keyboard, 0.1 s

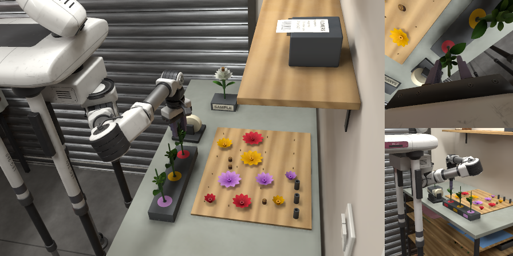R -135 836 1112, -1 100 0, -71 -1 -71, 37. Base. Camera 997, -6 60 80, 99 10 0

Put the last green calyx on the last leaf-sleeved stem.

> z15
